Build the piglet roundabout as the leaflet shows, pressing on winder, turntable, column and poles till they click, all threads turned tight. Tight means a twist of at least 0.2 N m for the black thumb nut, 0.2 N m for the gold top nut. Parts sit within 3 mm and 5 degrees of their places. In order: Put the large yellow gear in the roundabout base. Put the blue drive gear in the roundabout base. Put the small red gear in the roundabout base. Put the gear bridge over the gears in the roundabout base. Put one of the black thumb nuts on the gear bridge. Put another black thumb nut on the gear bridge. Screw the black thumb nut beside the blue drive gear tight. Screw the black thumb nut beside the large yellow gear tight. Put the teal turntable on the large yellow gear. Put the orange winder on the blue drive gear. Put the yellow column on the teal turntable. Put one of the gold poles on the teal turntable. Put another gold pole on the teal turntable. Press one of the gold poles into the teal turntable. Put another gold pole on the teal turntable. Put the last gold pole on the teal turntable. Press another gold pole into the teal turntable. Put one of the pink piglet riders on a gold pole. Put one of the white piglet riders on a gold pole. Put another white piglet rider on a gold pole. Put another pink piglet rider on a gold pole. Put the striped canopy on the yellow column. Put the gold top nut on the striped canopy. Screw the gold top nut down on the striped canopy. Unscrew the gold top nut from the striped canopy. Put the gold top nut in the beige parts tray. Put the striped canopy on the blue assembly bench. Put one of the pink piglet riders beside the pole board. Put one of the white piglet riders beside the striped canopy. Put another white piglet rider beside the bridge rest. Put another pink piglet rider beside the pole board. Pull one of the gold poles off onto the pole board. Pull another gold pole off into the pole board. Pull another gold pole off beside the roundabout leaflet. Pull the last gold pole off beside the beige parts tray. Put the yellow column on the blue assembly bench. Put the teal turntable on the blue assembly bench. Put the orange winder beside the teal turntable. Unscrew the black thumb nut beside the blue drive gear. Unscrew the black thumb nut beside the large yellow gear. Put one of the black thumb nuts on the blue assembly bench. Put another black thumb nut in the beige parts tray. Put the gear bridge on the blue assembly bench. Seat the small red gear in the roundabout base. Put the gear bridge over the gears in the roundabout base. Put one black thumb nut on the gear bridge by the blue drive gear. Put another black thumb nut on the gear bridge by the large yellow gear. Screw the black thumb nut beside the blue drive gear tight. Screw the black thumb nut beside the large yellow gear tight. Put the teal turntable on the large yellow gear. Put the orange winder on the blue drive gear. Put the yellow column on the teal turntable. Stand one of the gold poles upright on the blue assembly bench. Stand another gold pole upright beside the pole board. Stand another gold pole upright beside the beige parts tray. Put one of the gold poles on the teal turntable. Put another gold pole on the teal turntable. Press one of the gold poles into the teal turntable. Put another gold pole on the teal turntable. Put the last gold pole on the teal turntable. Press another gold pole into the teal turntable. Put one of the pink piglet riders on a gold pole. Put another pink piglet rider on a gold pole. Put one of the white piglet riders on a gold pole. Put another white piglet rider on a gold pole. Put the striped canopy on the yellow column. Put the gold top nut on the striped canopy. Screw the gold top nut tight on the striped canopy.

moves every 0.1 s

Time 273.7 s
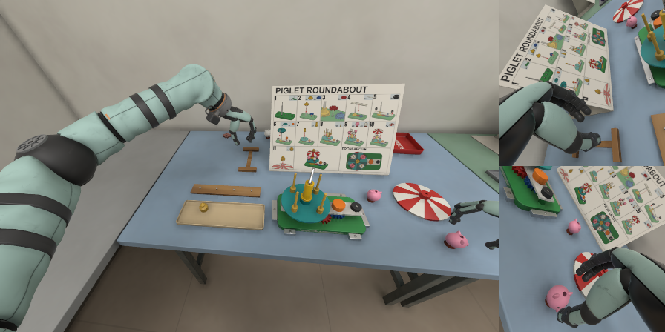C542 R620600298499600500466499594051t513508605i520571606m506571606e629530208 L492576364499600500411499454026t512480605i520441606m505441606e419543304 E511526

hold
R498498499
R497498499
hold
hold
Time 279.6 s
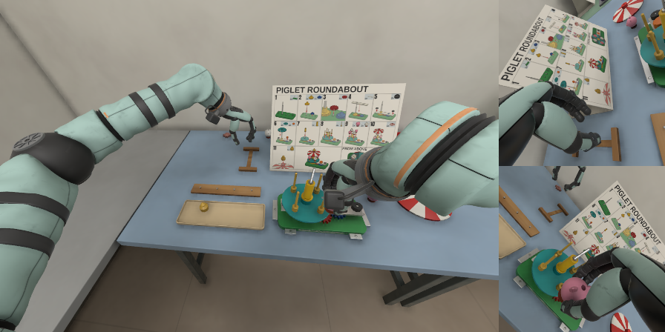C542 R534569303500600498505502600028t513517605i520558606m506557605e607541265 L492575364499600500411499454026t512480605i520441606m505441606e420542303 E511526

R472504543501506501500
R476507538501505501500
R483511526501504501500
R491510514
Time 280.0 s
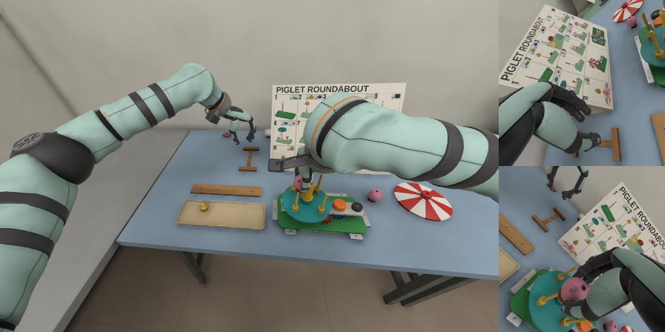C542 R525573317500600498512502599028t513517605i520558606m506557606e593544274 L492575363499600500411499454026t512480605i520441606m505441606e419542303 E511526

R498505506501501501500
hold
hold
hold
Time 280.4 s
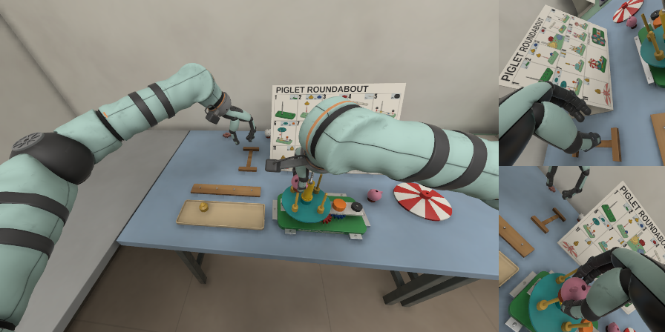C542 R524574318500600499512501599028t513517605i520558606m506557606e592546275 L492575363499600500411499454026t512480605i520441606m505441606e419542303 E511526

hold
hold
R502499498
hold
hold
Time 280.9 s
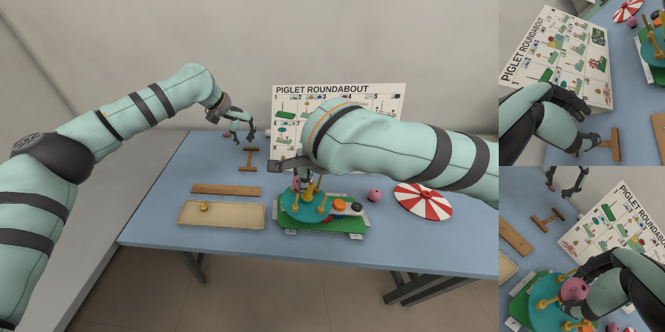C542 R525574318500600499512501599028t513517605i520558606m506557606e593546275 L492575363499600500411499454026t512480605i520441606m505441606e419542303 E511526

R500498499
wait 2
R500501498
R500504498500499500500
R500504499
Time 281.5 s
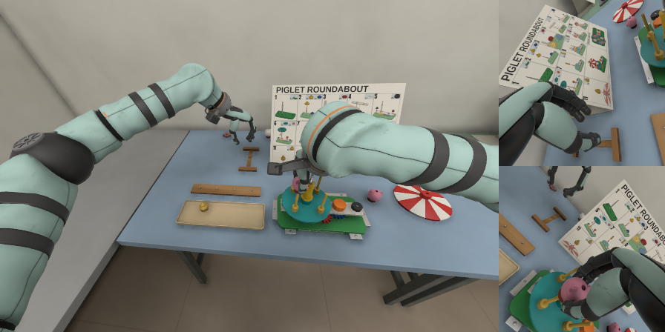C542 R525576318500600499512501599028t513517605i520558606m506557606e593547275 L492575363499600500411499454026t512480605i520441606m505441606e419542303 E511526

R500504499
R500504499
R500503498
R500501498
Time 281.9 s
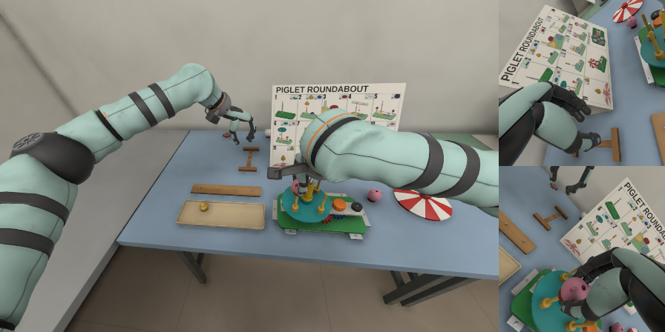C542 R525578318500600499511501599028t513517605i520558606m506557606e593549275 L492575363499600500411499454026t512480605i520441606m505441606e419542303 E511526

hold
hold
R500510499
R500522499e500524499
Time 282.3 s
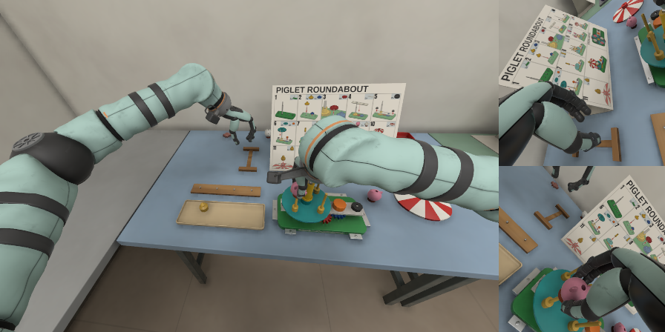C542 R525582318500600499511501599028t513517605i520558606m506557606e593551275 L492575363499600500411499454026t512480605i520441606m505441606e419542303 E511526

R501526499
R501523499
R500516498
R500509498
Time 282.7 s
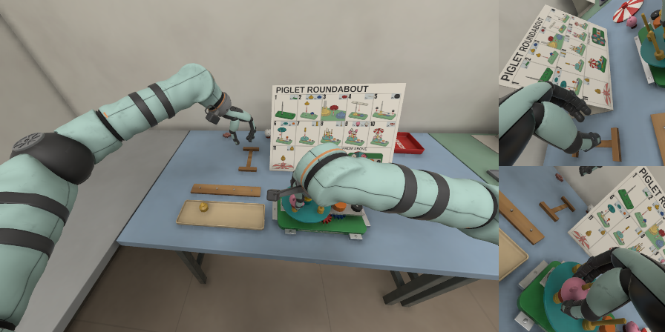C542 R525591318500600499511501599028t513517605i520558606m506557606e593559274 L492575363499600500411499454026t512480605i520441606m505441606e419542303 E511526

R500503499
R500500499
hold
hold
Rt500505499i499497499m500498499 L489494503500499500500t500505500i500496500m500495500
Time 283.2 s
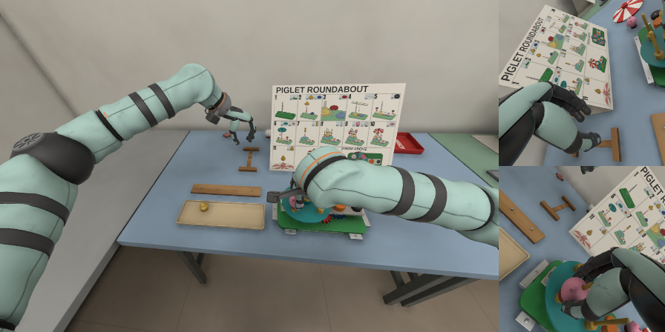C542 R525592318500600499511501599028t513517605i520558606m506557606e593560274 L492575364499600500411499454026t512480605i520441606m505441606e419542303 E511526

R500498499t500499500i500499500m500499500 L477489507t500510500i500490500m500490500
Ri500501500m500501500 L469486509500498499500t500512500i500489500m500489500
R500495499t500499500i500502500m500502500 L465485511500497499500
R500483499t500499500i500503500m500503500 L467486510
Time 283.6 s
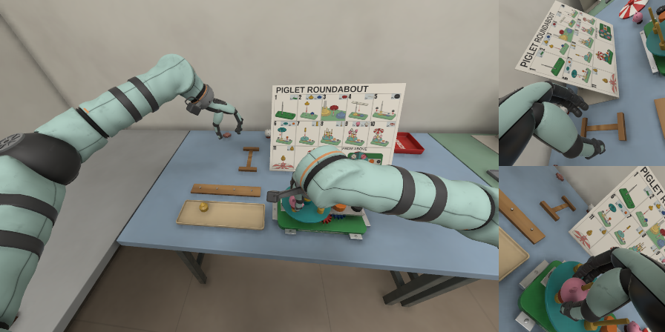C542 R525591318500600499511501599031t513515605i520559606m506558606e593560274 L479570368501600500413500451047t512491605i520431606m505431606e414541301 E511526

R500471499t500497500i500503500m500503500 L473488508501499500500
R501463498t500493500i500509500m500510500 L485493504
R502459498t500494500
R506458498500498500500t500497500e502477499
